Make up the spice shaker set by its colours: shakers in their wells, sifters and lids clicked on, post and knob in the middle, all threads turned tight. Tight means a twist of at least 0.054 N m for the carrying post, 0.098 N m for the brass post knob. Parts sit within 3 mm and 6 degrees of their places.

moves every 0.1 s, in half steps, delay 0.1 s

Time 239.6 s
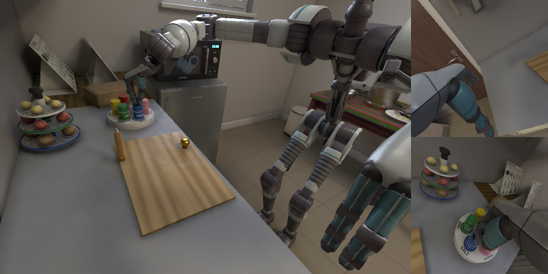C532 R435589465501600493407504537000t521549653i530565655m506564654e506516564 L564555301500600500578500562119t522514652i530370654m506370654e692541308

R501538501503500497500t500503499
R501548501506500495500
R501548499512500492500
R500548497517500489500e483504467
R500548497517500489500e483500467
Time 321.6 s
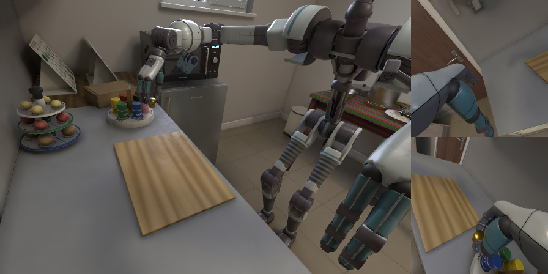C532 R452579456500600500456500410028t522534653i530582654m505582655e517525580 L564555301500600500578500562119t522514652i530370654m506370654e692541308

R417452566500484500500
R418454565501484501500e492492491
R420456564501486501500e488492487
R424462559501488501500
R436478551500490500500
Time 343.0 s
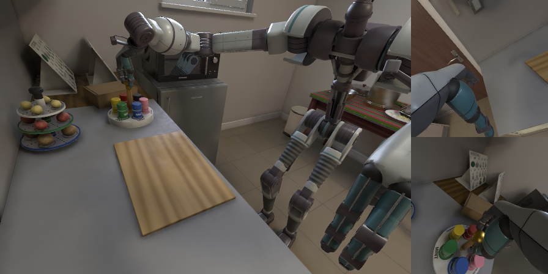C532 R421572480500600500434500576039t522528653i531587655m505587655e503537553 L564555301500600500578500562119t522514652i530370654m506370654e692541308

R500500500499452501500
R501500501499416501500
R503498503499396501500e547456601
R503496503499392501500
R503496503497394500500
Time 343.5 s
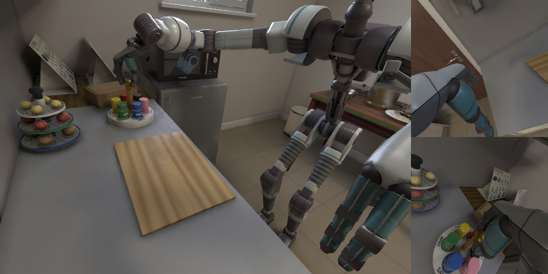C532 R421573480501600501406500535039t522529653i530588655m505588655e509532566 L564555301500600500578500562119t522514652i530370654m506370654e692541308

R503500500497398500500
R500498500496408501500
R500498503494416500500
R500498503496422498500
R498496504497422500500
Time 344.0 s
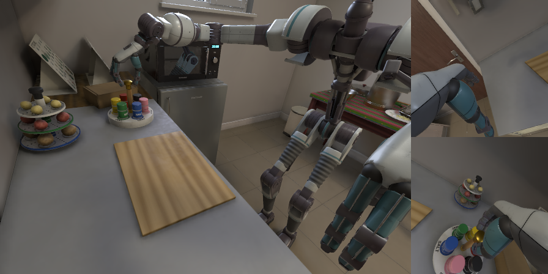C532 R422573480500600501412501453039t522529653i530588655m505588655e517524581 L564555301500600500578500562119t522514652i530370654m506370654e692541308

R499498501497422500500e495504491
R499500501497422500500
R497500500499420499500
R499502501499418499500
R499500501500410497500e453530426
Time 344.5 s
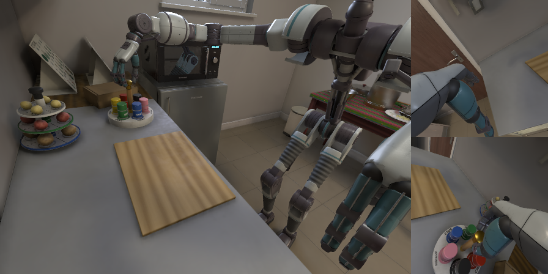C532 R422572480499600501461500408039t522529653i530588655m505588655e515527577 L564555301500600500578500562119t522514652i530370654m506370654e693541308

R499500501500400497500
R499498499500394497500
R499498499501392499500i500499500m500498499
R499498499501416499500t500503500i500495500m500495499
R501498499501456499500t500504500i500494500m500494500
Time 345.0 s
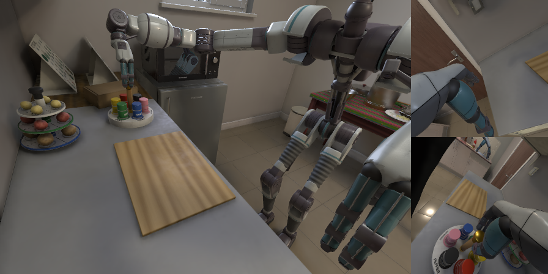C532 R422573481499600499544500410039t522529653i530587655m505588655e503533554 L564555301501600500578500562119t522514652i530370654m506370654e692541308

R501498501504514499500t500499500i500494500m500495500
R503498503504566499500i500494500m500495500e533496576
R501498501501598499500i500499500m500495500
R501498501499608501500m500495500
R500500500499604501500t500504500i500495499m501499499
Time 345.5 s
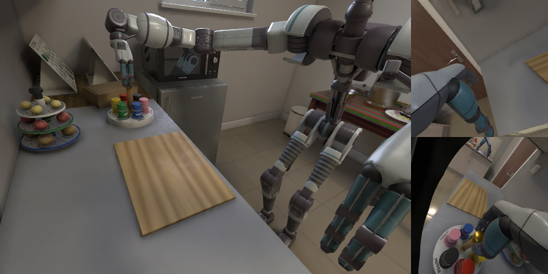C532 R422572480500600502526501404032t522528653i530581655m505580655e505533559 L564555301500600500578500562119t522514652i530370654m506370654e692541308

R500500500496594501500t500510499i500491498m501497498e552460591
R500500500496588501500t501515497i500488497m501495498
R501498501497582503500t502515497m500494498
R501498499499578501500i499489497
R501498499499576501500
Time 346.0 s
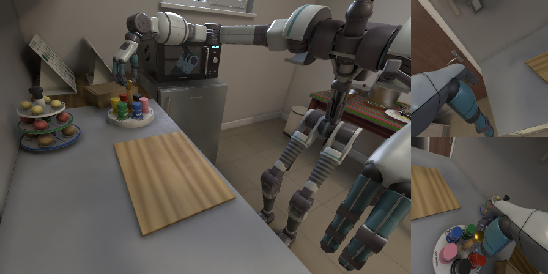C532 R422573480501600501454501411029t521531653i531580655m506580655e516525579 L564555301500600500578500562119t522514652i530370654m506370654e693541308

R500498500499578501500
R500498500500578503500
R500500500501582501500
R501500499501590501500
R500500500501598501500
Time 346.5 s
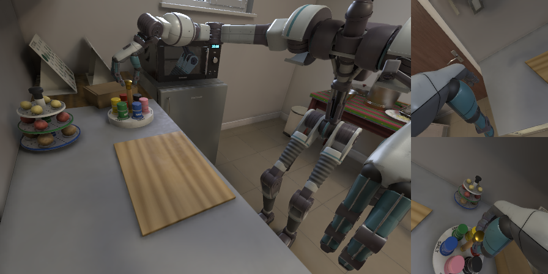C532 R422573480501600500406501466028t521531653i530580655m505581655e517524580 L564555301500600500578500562119t522514652i530370654m506370654e692541308

R500500500501604501500
R500500500503608500500
R500500500503610500500e447548393
R501500499503604500500t501510498i499491497m500496498
R501500499503570500500t500503499i500497499m500499499
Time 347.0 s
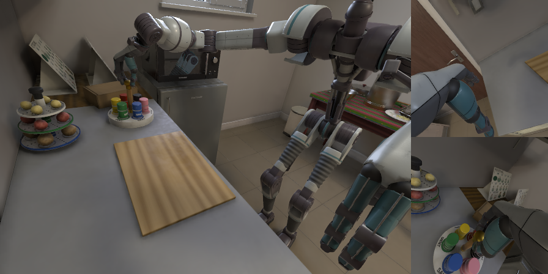C532 R421573480500600498415501552028t522531653i530580655m505580655e507535563 L564555301501600500578500562119t522514652i530370654m506370654e692541308

R501500499504532499500t500499500i500501500m500501500
hold
R501500499503500500500t500499500i500501500m500501500
R501500499t500499500
Rt500497500i500502500m500503500
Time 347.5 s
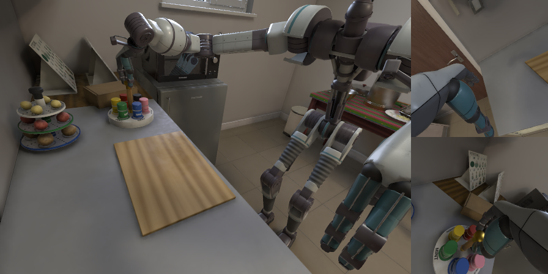C532 R421572480500600500435500576032t522530653i530583655m505582655e503539553 L564555301500600500578500562119t522514652i530370654m506370654e692541308

Rt500496500i500506500m500507500
Rt500498500i499507499m501507499
Ri499504499m501503499
R500500500499498499500t500501500i500500499m500499500
R500500500499494499500
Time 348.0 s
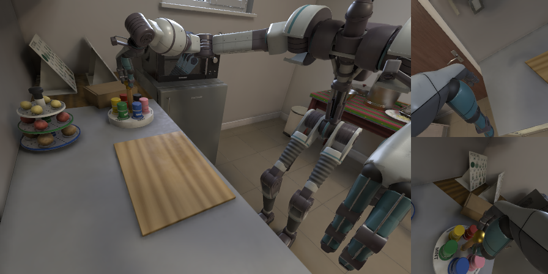C532 R421573480500600500435500576042t522527653i530589655m506590654e503539553 L564555301500600500578500562119t522514652i530370654m506370654e692541308

R501500501500470500500i500499500m500499500e512484533
R501500501500432500500
R503498503500404500500
R504498502497392500500
R504498502497392500500e549448594
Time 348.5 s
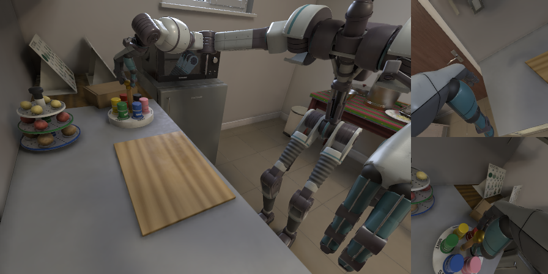C532 R421573480501600501410500544040t522528653i530588654m506588654e508534564 L564556301500600500578500562119t522514652i530370654m506370654e692541308

R503498500496396501500
R500496500496402501500
R500498500496410501500
R500498503496416498500
R500498503496420498500
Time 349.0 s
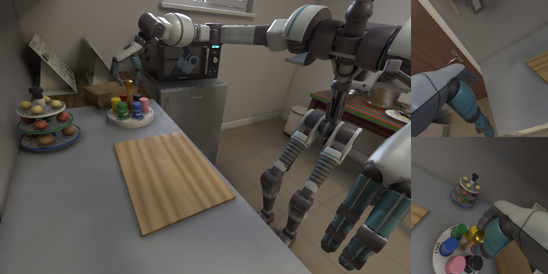C532 R422573480500600502409501459040t522528653i530588654m506588654e517525580 L564555301500600500578500562119t522514652i530370654m506370654e692541308

R499498501497422500500
R499502501497422500500
R499500501499422499500
R499500501499418499500e471526454
R500500500499414499500
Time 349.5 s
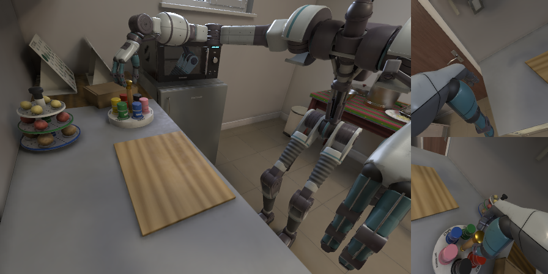C532 R422572480500600501456500410040t522528653i530588654m506588654e516527578 L564555301500600500578500562119t522514652i530370654m506370654e692541308

R499500501499404499500
R500502500500396497500
R499502499501392499500e437518373
R500500497501402499500t500502500i500499500m500498500
R500498497503438497500t500504500i500496500m500495500
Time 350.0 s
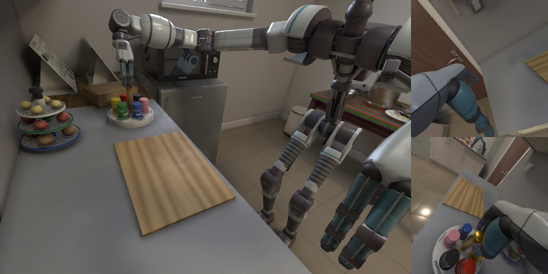C532 R422573481499600499537499407040t522528653i530588654m506588654e504534557 L564555301501600500578500562119t522514652i530370654m506370654e692541308

R501498499504488499500t500504500
R501498501504548499500t500499500i500496500m500495500
R503498503503590500500i500496500m500495500e547496606
R504498502500606500500t500499500i500496500m500495500
R503496500497604500500t500501500i500501500m500501500
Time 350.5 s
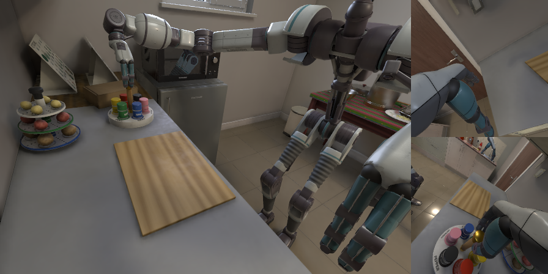C532 R422573481500600502533501406033t522528653i530583654m506581654e504534557 L564556301500600500578500562119t522514652i530370654m506370654e692541308

R500498497496596501500t500507499i500497499m500498499
R499498499497590503500t501513497i500494498m500496498e545458578
R500500500497584503500t501515497i500491498m500495498
R500498500497580503500
R500500497499578501500i500491498m500494498
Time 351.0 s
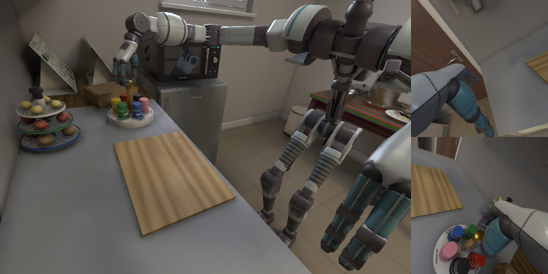C532 R422573480501600501453501412029t522532653i530582654m506581654e516526578 L564555301500600500578500562119t522514652i530370654m506370654e692541308

R500500497499578501500
R499500499499578501500
R499500499500578503500t501513497m501494498
R499500499501584501500
R499500499501594501500
